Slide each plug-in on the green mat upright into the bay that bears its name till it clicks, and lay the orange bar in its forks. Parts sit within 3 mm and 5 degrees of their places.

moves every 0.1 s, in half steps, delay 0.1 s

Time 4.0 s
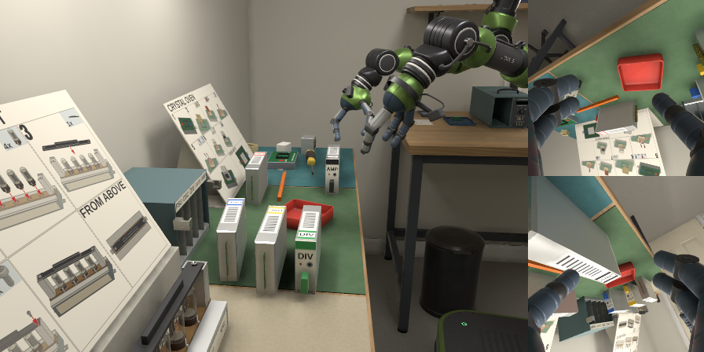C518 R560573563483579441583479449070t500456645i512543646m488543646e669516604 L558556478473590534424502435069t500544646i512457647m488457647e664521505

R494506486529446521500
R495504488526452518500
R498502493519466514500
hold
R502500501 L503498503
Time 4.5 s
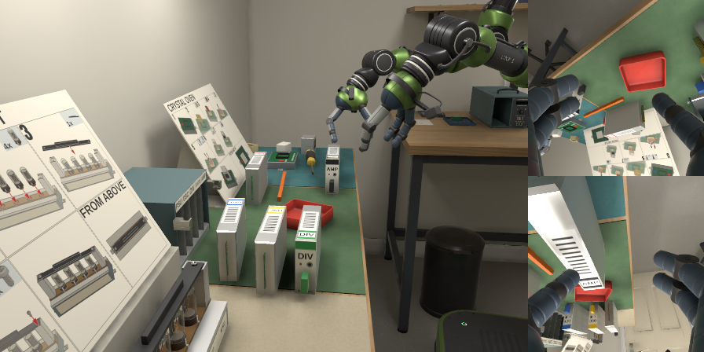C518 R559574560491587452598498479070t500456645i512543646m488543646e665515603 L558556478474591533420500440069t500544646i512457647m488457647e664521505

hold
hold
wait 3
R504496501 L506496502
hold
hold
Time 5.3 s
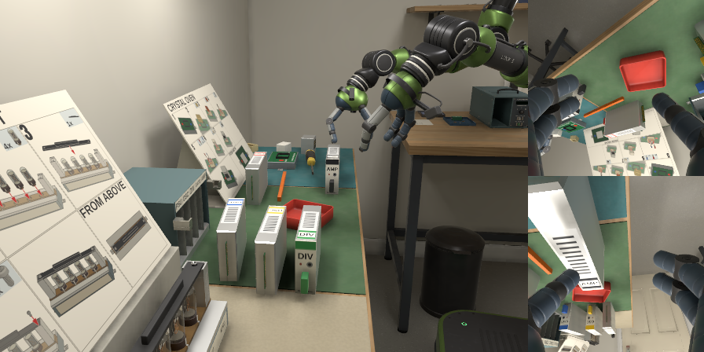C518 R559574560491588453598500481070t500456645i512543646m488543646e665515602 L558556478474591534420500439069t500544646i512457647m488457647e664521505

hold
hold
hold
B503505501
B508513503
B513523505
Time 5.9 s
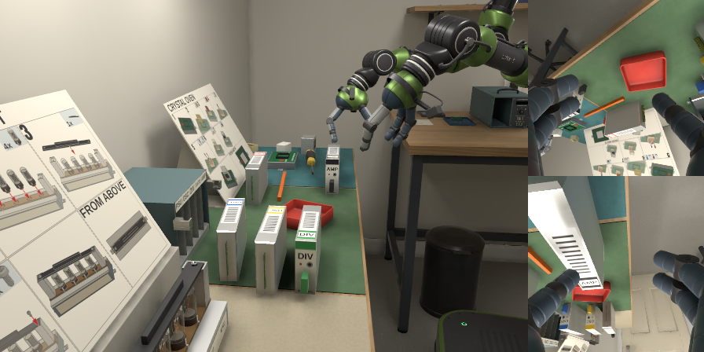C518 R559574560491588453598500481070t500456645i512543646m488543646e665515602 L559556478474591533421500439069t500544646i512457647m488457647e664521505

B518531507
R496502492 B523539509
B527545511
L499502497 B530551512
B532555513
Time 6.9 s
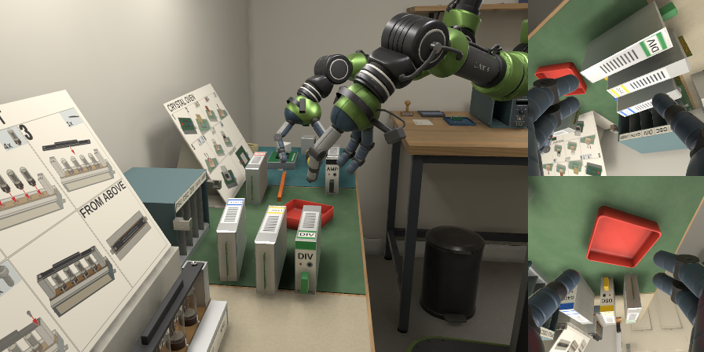C518 R519574510495588453599500489070t500456645i512543646m488543646e621515561 L525556428472591531426500433069t500544646i512457647m488457647e628521464

B532554513
B529549512
B525543510
B521536508
B516528507
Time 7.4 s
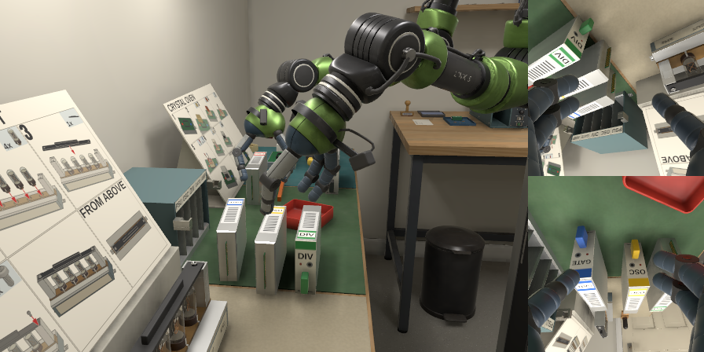C518 R497574480497588453600500493070t500456645i512543646m488543646e598515536 L506556399471591530429500430069t500544646i512457647m488457647e609521439

B511519505
B506510503
hold
hold
hold
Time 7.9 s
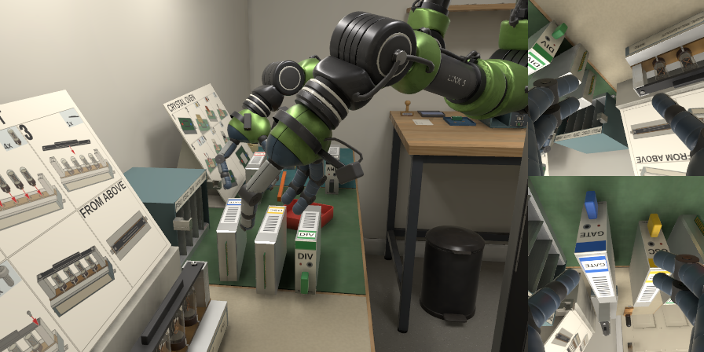C518 R490574470498588453600500495070t500456645i512543646m488543646e590515527 L501556389470591530430500429069t500544646i512457647m488457647e603521431

hold
hold
hold
hold
hold
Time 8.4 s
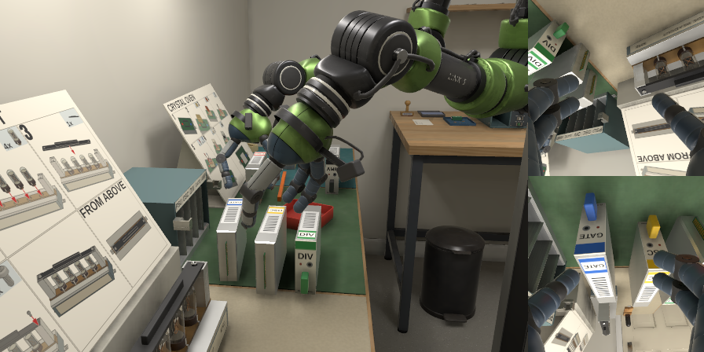C518 R491574470498588453600500495070t500456645i512543646m488543646e590515527 L502556389470591530430500429069t500544646i512457647m488457647e603521431

hold
R477510492t500505500i500496500m500496500
R454528481500502500500i500495500m500495500
R453546469t500505500i500495500m500495500
R474560466t500505500i500495500m500495500
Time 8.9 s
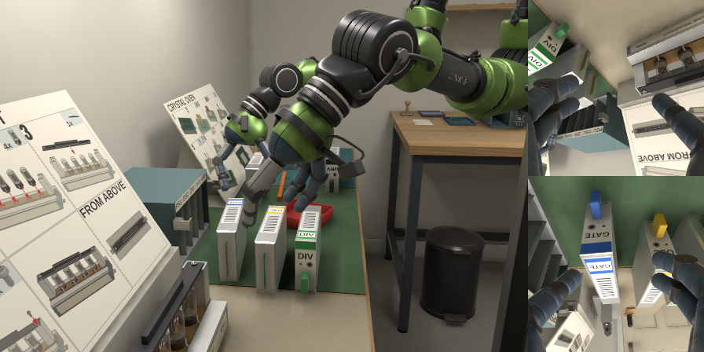C518 R487576469497588452600500495064t500459645i512540646m488540646e586513526 L502556390470591530430500429069t500544646i512457647m488457647e603521431

R494560471t500505500i500495500m500495500
R502550477t500505500i500495500m500495500
R505530489t500505500i500495500m500495500
Rt500505500i500495500m500495500
Rt500505500i500495500m500495500
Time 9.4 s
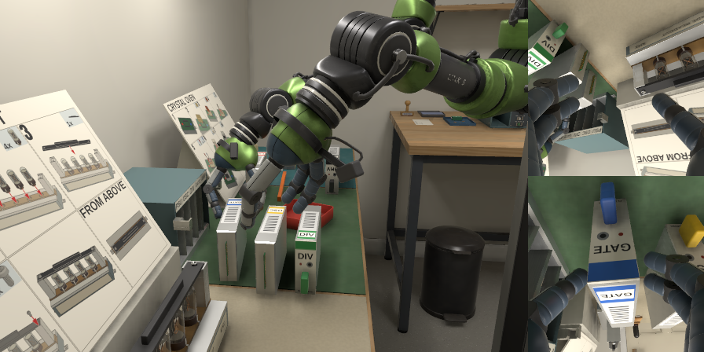C518 R484588463498588453600500494051t500466645i512534647m488534647e577508521 L502556389470591530430500429069t500544646i512457647m488457647e603521431

Rt500505500i500495500m500495500
Rt500505500i500495500m500495500
Rt500505500i500495500m500495500
R502498501t500504500i500495500m500495500
Rt500504500i500495500m500495500
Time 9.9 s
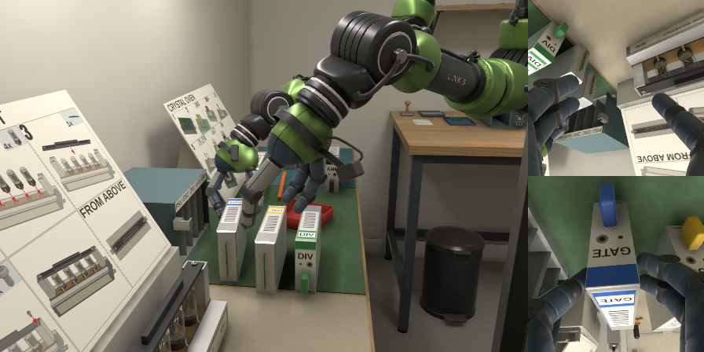C518 R484589463497588453600500494036t500473645i512527647m488527647e577508520 L502556389470591530430500429069t500544646i512457647m488457647e603521431

Rt500499500i500495500m500495500
Rt500501500i500499500m500499500
Rt500515495i500490497m500490497
Rt500529487i500480492m500480492
Rt500537480i500472488m500472488
R504494502t500535482
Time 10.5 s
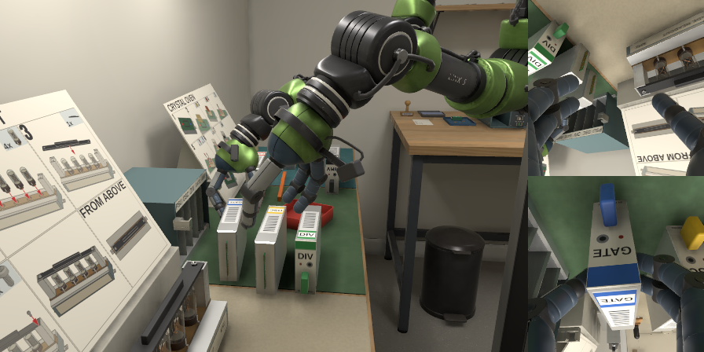C518 R484589463497588453600500494030t500476645i512523646m488523646e577508520 L502556389470591530430500429069t500544646i512457647m488457647e603521431

R507468503497506501500i500471488m500471488
R514438507497514501500t500533483
R528406511497524501500
R543388516497534501500
R553386518497542501500
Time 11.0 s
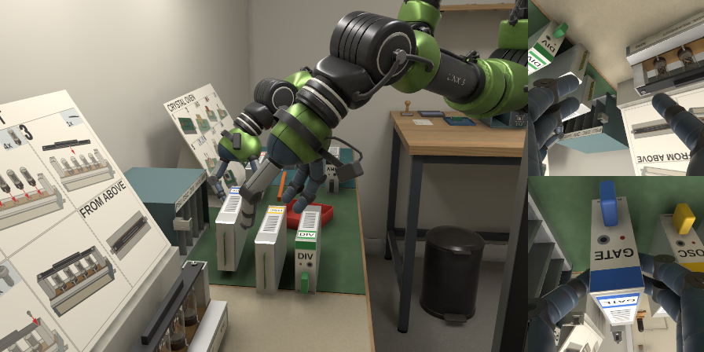C518 R485581464494588452599500487028t500478644i512523646m488523647e583512523 L501556389470591530430500429069t500544646i512457647m488457647e603521431

R558392523497546501500
R557404525497546501500 L502498501
R556414526497546501500
R552424527497546501500
R549430527496546503500
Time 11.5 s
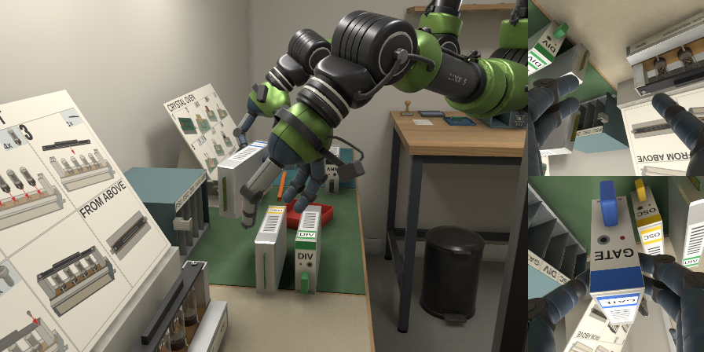C518 R497558468478587456590501456028t500478644i512523646m488523647e600518528 L502556389470591530430500429069t500544646i512457647m488457647e603521431

R546438528496546503500
R545446530497546501500
R540452532497546501500
R535460534497546501500
R529466533497546501500
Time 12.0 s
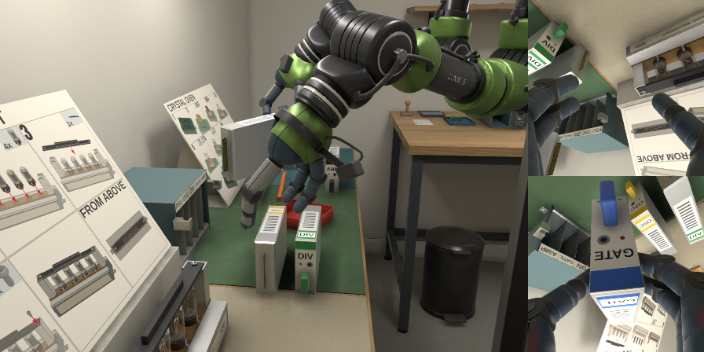C518 R506546475463586465569501427028t500478644i512523646m488523647e607519530 L502556389470591530430500429069t500544646i512457647m488457647e603521431

R525474536497546501500
R520482538497546501500m500470487
R516488541497548501500
R510496540497546501500
R503506541499546502500
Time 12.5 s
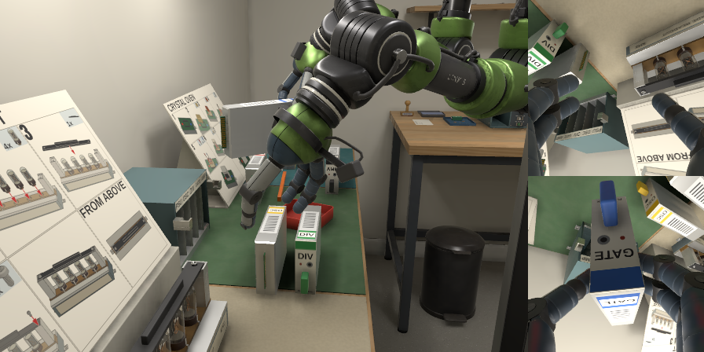C518 R510541482453585477543500410028t500478644i512523646m488523647e609520530 L502556389470591530430500429069t500544646i512457647m488457647e603521431

R495518544499546502500
R485530546499546502500
R469552547496544503500
R456572548498542504500
R444590544499534502500
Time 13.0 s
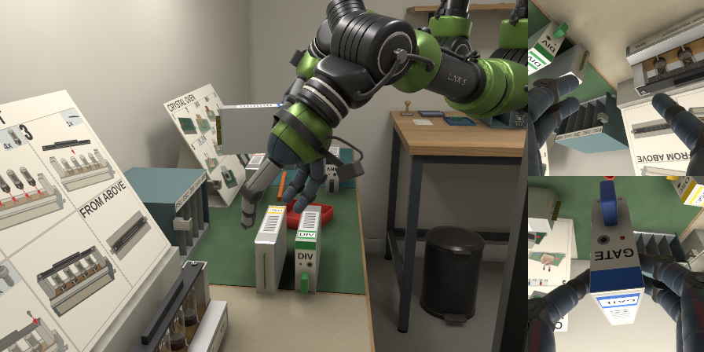C518 R509544492447585494509499400028t500478644i512523646m488523647e606519528 L502556389470591530430500429069t500544646i512457647m488457647e603521431

R437598539499526502500
R437602530499516502500
R442600524499510502500
R455588516499506502500
R468574512
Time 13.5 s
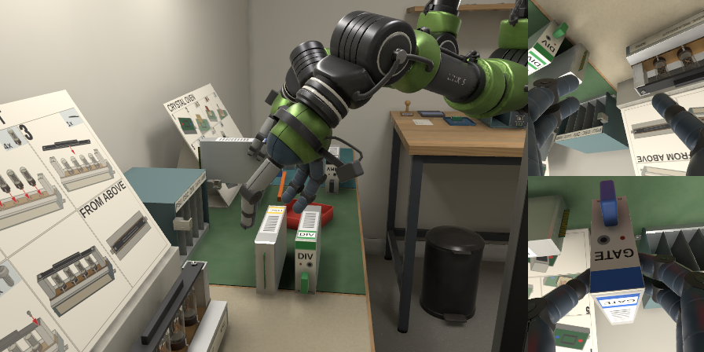C518 R494568501447584506486498401028t500478644i512523646m488523647e596516525 L501556389470591530430500429069t500544646i512457647m488457647e603521431

R484546506
R495520502t500532484i500471487m500470486
hold
hold
hold
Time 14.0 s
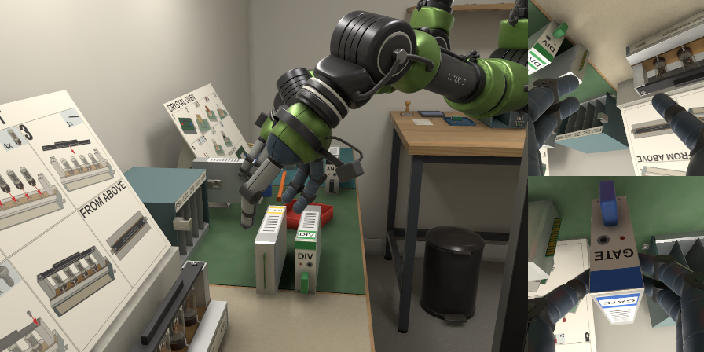C518 R489578502446584506485498401028t500478644i512523646m488523647e591515523 L502556389470591530430500429069t500544646i512457647m488457647e603521431

R504512502499498502500
R504528500
R504538500
R504536500
R502530501
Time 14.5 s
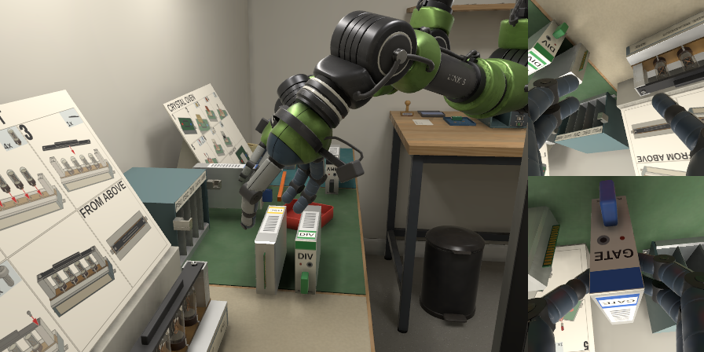C518 R490582502446584506486497401028t500477644i512523646m488523646e591514523 L502556389470591530430500429069t500544646i512457647m488457647e603521431

R504524502
R504518502
R504512502
R504506502
R502502501
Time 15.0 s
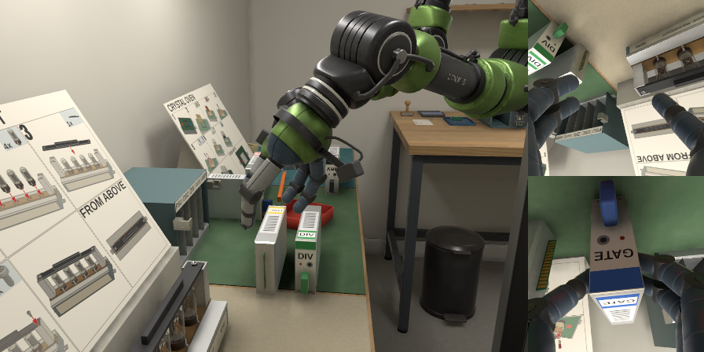C518 R490588502446584506486497401028t500477644i512523646m488523646e589514522 L502556389470591530430500429069t500544646i512457647m488457647e603521431

hold
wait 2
R502500501t500517494i500485495m500484494
Rt500501500i500499500m500499500
Rt500499500i500501500m500501500
Rt500498500i500503500m500503500
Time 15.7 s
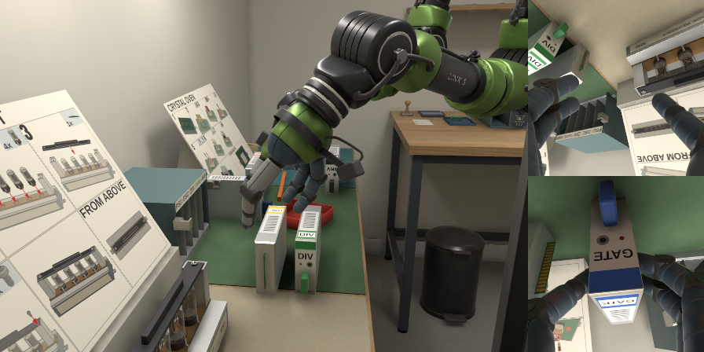C518 R490589502446584506486497401030t500476644i512523646m488523647e589513521 L502556389470591530430500429069t500544646i512457647m488457647e603521431

Rt500497500i500503500m500504500
Rt500492500i500508500m500509500
R503498504498500499500t500490501m500507500
Rt500494501
hold
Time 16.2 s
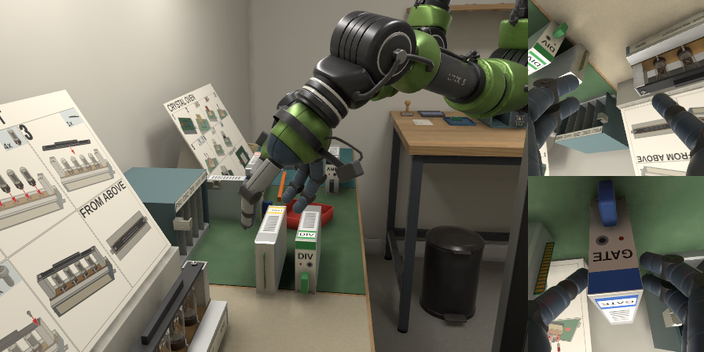C518 R490589502446584505486497401048t500467645i512531646m488532647e589513521 L501556389470591530430500429069t500544646i512457647m488457647e603521431

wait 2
R502498501
R502496501
R504494500
R506484501
R513468501
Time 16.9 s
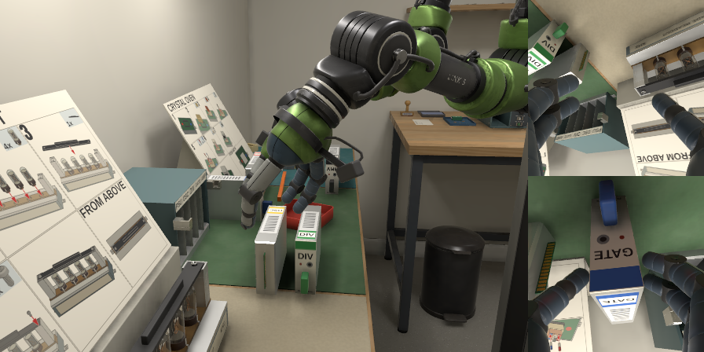C518 R490588502446584505486497401050t500466645i512532646m488533647e589514522 L502556389470591530430500429069t500544646i512457647m488457647e603521431

R514450498500494500500
R514442493502486501500
R510442483502476501500
R511454472503466499500
R511468463503458499500
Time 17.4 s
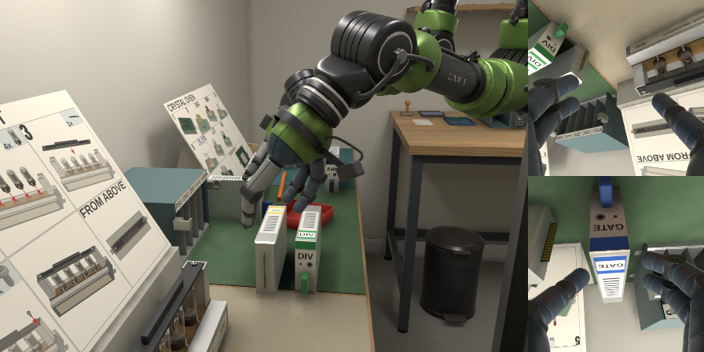C518 R492578500446584500495497400050t500466645i512532646m488533647e595516524 L502556389470591530430500429069t500544646i512457647m488457647e603521431

R515482458503454499500
R513490458503454499500
R516494457503454499500
R514496456501454498500
R516498457501454498500
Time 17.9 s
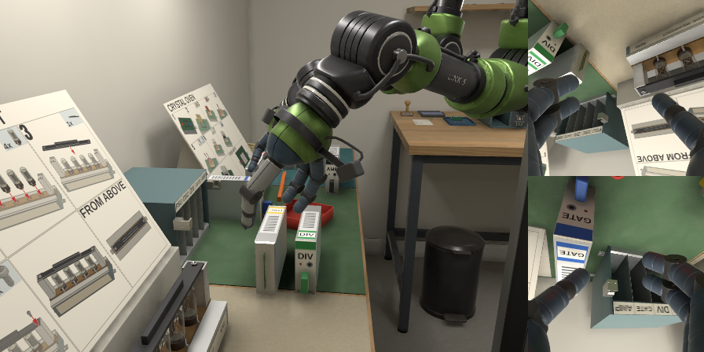C518 R494575490450585485529500404050t500466645i512532646m488533647e600518527 L502556389470591530430500429069t500544646i512457647m488457647e603521431

R514498456501454498500
R514498456503454499500
R513498458503454499500
R513500458503454499500
R513498458501454498500
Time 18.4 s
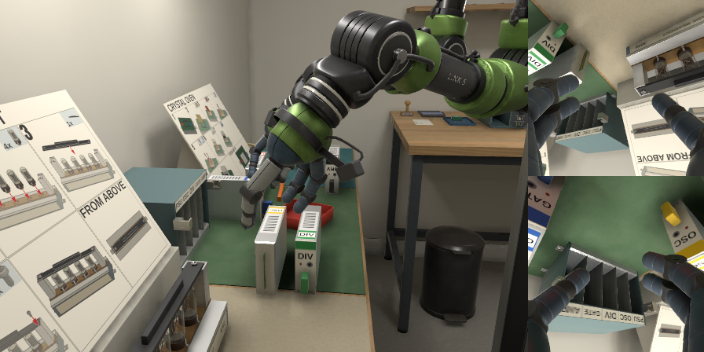C518 R497575479460587470560501420050t500466645i512532646m488533647e603519528 L502556389470591530430500429069t500544646i512457647m488457647e603521431

R513498458501454498500
R514498456501454498500
R514498456503454499500
R514498456503454499500
R514498456503454499500
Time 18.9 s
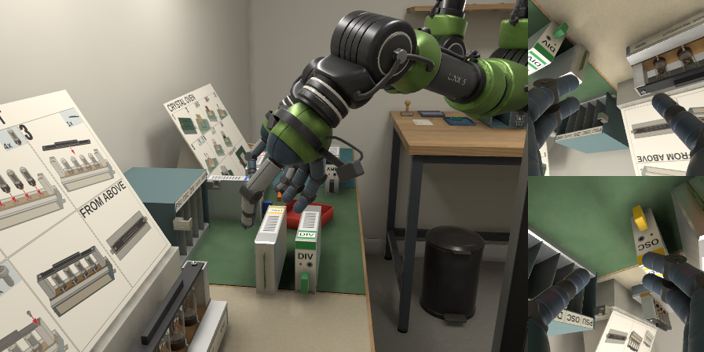C518 R500575469474588460584501446050t500466645i512532646m488533647e603518528 L502556389470591530430500429069t500544646i512457647m488457647e603521431

R511498457501456498500
R511496459501458498500
R510496465501462498500
R508498473501466498500
R506498483500474500500
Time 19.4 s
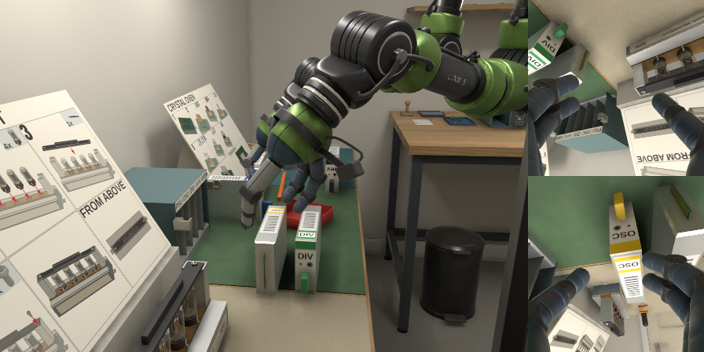C518 R503575460489589456597500475050t500466645i512532646m488533647e600517526 L502556389470591530430500429069t500544646i512457647m488457647e603521431

hold
hold
hold
hold
R504518486
R502536472
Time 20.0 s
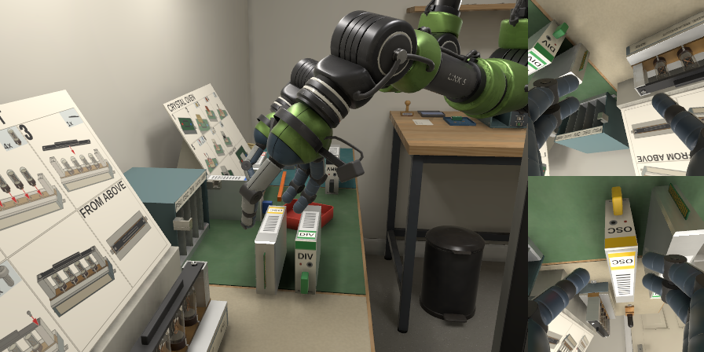C518 R503574458492589455599500484050t500466645i512532646m488533647e598517525 L502556389470591530430500429069t500544646i512457647m488457647e603521431

R501546465501500498500
R498542472
R500536480
R501530487
R503518495
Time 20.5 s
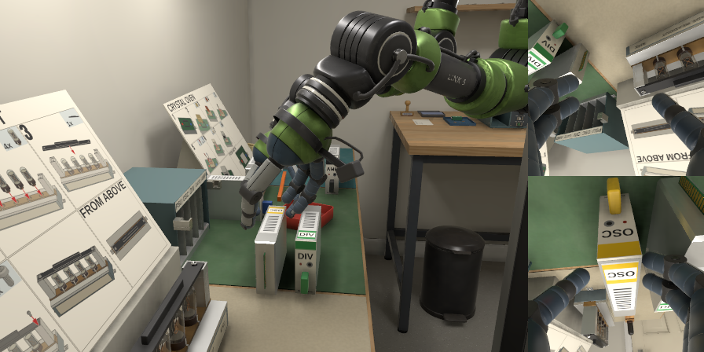C518 R502583452493589455599499484050t500466645i512532646m488533647e594515521 L501556389470591530430500429069t500544646i512457647m488457647e603521431

hold
Ri500501501
hold
hold
R504500500t500505500i500495500m500495500
R506500501
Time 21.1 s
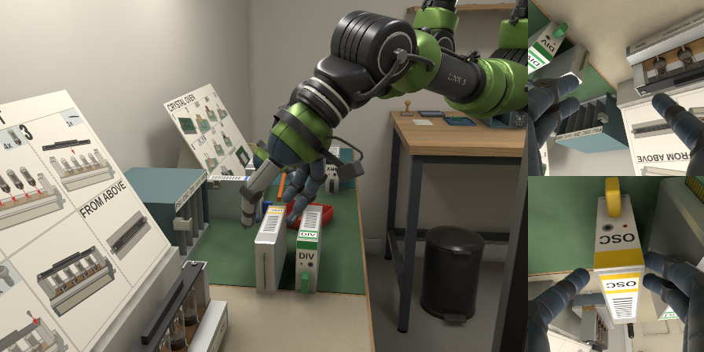C518 R502586451493589455599499484050t500466645i512533647m488533647e593515521 L502556389470591530430500429069t500544646i512457647m488457647e603521431

R509500500t500505500i500494500m500495500
R509498500t500505500i500494500m500494500
R509498500t500505500i500494500m500494500
Rt500505500i500494500m500494500
Rt500505500i500499500m500494500
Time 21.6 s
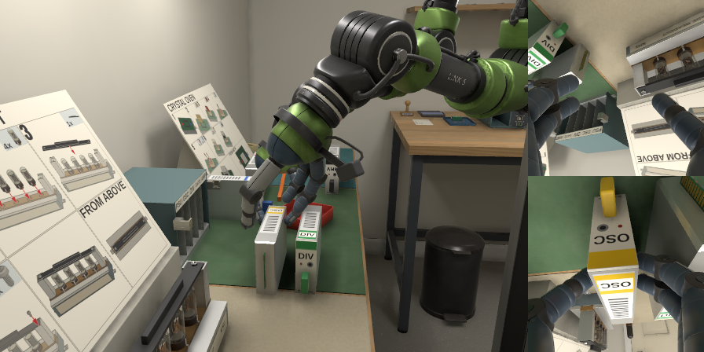C518 R504586451493589455599499484034t500474646i512524647m488524647e594515521 L502556389470591530430500429069t500544646i512457647m488457647e603521431

Rt500501500i500499500m500499500
Rt500514495i500488496m500489496
Rt500528487i500477491m500479491
Rt500537480i500470486m500471487
Rt500535481
Rt500534482i500470487
R502494505m500471488 L504496506500502500500
